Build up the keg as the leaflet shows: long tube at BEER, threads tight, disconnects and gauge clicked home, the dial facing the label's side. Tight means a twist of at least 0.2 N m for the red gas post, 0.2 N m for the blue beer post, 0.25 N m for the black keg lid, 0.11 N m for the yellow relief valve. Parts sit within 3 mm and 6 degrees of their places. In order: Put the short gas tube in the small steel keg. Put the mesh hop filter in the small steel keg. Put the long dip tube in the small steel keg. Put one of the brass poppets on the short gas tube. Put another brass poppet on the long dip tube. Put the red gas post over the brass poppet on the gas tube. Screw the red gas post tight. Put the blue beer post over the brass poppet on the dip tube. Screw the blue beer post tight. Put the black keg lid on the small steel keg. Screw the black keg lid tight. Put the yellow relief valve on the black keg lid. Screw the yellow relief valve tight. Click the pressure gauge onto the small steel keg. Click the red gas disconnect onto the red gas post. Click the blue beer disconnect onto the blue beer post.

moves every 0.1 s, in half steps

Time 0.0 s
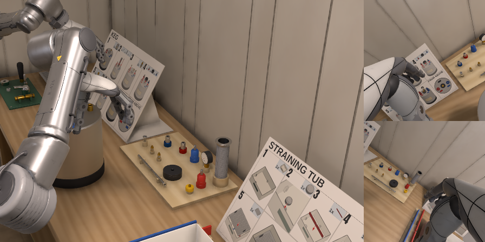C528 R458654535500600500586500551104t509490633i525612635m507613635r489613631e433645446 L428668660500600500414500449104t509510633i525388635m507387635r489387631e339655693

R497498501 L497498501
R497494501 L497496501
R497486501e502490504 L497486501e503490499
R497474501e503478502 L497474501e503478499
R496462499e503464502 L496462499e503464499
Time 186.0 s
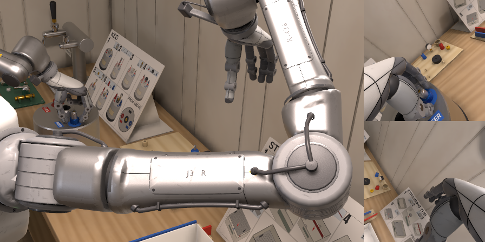C528 R534609494500600500558500581104t509490633i525612635m507613635r489613631e548601403 L429688601498600499408498461029t515472634i525427635m507426635r489456569e323607582

L502498497502398497500
L504500498503392499500
L504498498503388499500i501500500e580544527
L503498499502388501500
L501498498502390501500e610518526
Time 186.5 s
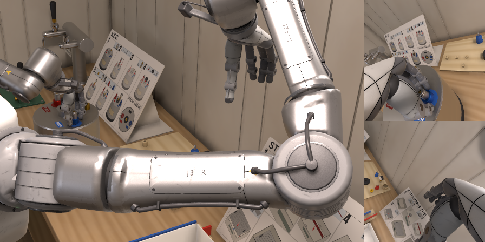C528 R534609494500600500558500581104t509490633i525612635m507613635r489613631e548601403 L429688602501600499479499402029t515472634i526427635m507426635r489456571e335619586

L501498496503416502500
L499496497502460504500
L497498498501490503500
hold
Lt500501500i500499500
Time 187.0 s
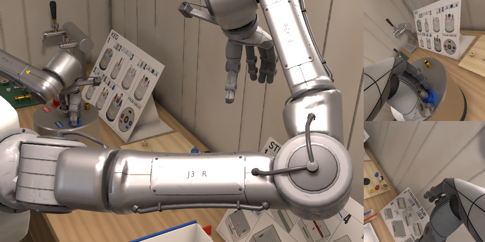C528 R534609494500600500558500581104t509490633i525612635m507613635r489613631e548601403 L430688601500600500516500401029t515472634i526427635m507427635r489456571e346620588

Lt500497500i500503500m500503500
Lt501494500i500506500m500504500
L498500499500502500500t501491500i500509500m500504500
Lt500499500i500504500m500504500
L496498499500504500500t500502500m500501500
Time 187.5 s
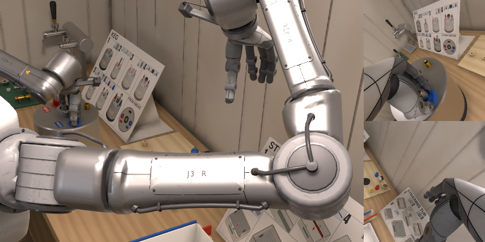C528 R534609494500600500558500581104t509490633i525612635m507613635r489613631e548601403 L430688601500600500515500401021t515468635i526432636m507431635r489456571e346620588

L496498499500508500500t501491498i499503499m499504499r500500499
L497500498500522500500t502481495i498508498m499507497r500500497
L498498499500540500500t502482495
L496498499498566499500t501483495i498508497m500507497r500500497e443480491
L496498499498590499500t501481494i498510497m500508497r500500497
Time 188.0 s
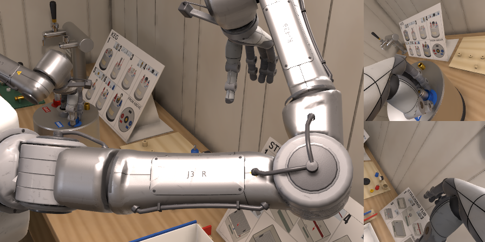C528 R535609494500600500558500581104t509490633i525612635m507613635r489613631e548601403 L430688601499600500486500401018t516467634i525433635m506433635r489456568e339618587

L496498499499604497500t501479493i498511496m500509496r500500497
L496498499499608497500t501478492r500500497e427462475
L496498499499608497500t501478492r500499497
L496500499499604497500t501479492i499512496r500499497
L496498499499594497500t501479493r500499497
